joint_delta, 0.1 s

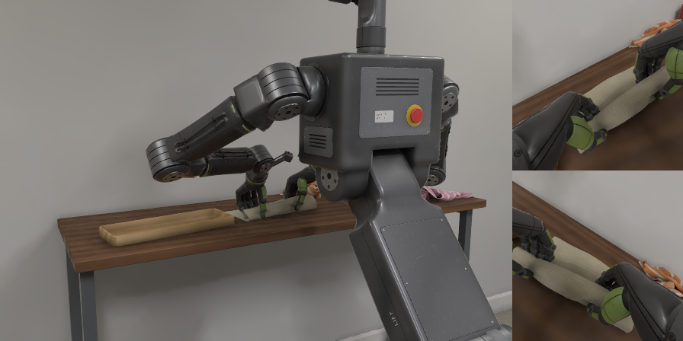R joints 31 34 -52 112 25 -66 54, 464 -73 21, 0 25 -97, 99 16 4, 23, tips 16 25 124, 21 61 125, 3 65 126, -12 65 122, -27 70 110. L joints 53 39 -85 117 18 -70 92, 439 61 19, 4 -24 -97, -100 -2 -4, 19, tips 17 -33 124, 21 -70 124, 4 -64 126, -13 -63 122, -28 -65 109. Torso joints 404. Base. Camera -835 729 376, 88 -45 -16, -46 -89 0

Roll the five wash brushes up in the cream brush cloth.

R518491501483538470494485t500512497i500496499m500495499r500499500l500499500 L511499508487552507484485t499492498i500501500m500507498r500500500l500500500
